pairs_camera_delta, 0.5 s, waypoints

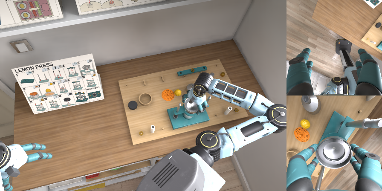R 260 46 1119, 0 46 89, 70 64 -33, 75, tips 19 -46 131, 19 45 131, -19 47 131, -19 -47 131. L -347 211 634, 0 46 89, 72 -61 32, 112, tips 19 66 131, 19 -66 131, -19 -66 131, -19 66 131. Base. Camera 2047, 0 -46 -89

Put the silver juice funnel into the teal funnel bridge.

R: position x=+1 y=+9 z=+16 grip=-15 thumb thumb_x=+0 thumb_y=+11 thumb_z=+0 index index_x=+0 index_y=-19 index_z=-1 middle middle_x=+0 middle_y=-21 middle_z=-1 ring ring_x=+0 ring_y=+21 ring_z=-1 | L: position x=+0 y=+0 z=+0 | base forward=+0 left=+0 turn_left=+0.0
